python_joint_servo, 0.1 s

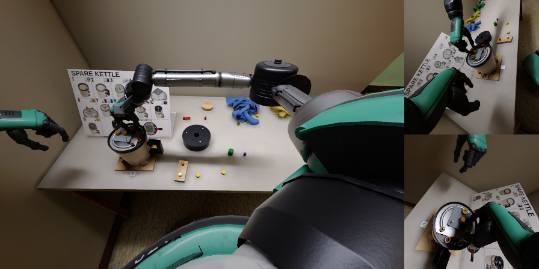R joints 78 36 -83 96 67 -54 18, 526 -15 170, 0 0 -100, 70 71 0, 11, tips 14 27 125, 20 63 126, 7 45 70, -10 42 61, -21 41 56. L joints 68 46 -58 76 101 -78 -58, 545 202 198, 1 0 -100, -16 99 0, 22, tips 15 -21 124, 15 -73 125, 6 -43 74, -10 -40 66, -21 -39 60. Torso joints 316. Base. Head -32 48. Camera 91 -42 567, 52 -35 -77, -53 -85 3
right.servo_j([1.369, 0.626, -1.454, 1.681, 1.169, -0.936, 0.316])
right.gripper.move(0.011)
right.move_thumb(0.014, 0.027, 0.125)
right.move_index(0.020, 0.063, 0.126)
right.move_middle(0.007, 0.045, 0.070)
right.move_ring(-0.010, 0.042, 0.061)
right.move_little(-0.021, 0.041, 0.056)
left.servo_j([1.182, 0.803, -1.008, 1.333, 1.754, -1.353, -1.015])
left.gripper.move(0.022)
left.move_thumb(0.015, -0.021, 0.124)
left.move_index(0.015, -0.073, 0.125)
left.move_middle(0.006, -0.043, 0.074)
left.move_ring(-0.010, -0.040, 0.066)
left.move_little(-0.021, -0.039, 0.060)
torso.move(0.316)
base.move(0.000, 0.000, 0.000)
head.move(-0.558, 0.838)

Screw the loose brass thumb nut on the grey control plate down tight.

right.gripper.move(0.003)
right.move_thumb(0.003, 0.033, 0.125)
right.move_index(0.029, 0.056, 0.126)
right.move_middle(0.007, 0.045, 0.069)
right.move_little(-0.021, 0.041, 0.055)
left.move_index(0.015, -0.071, 0.126)
left.move_ring(-0.010, -0.040, 0.065)
left.move_little(-0.022, -0.040, 0.059)
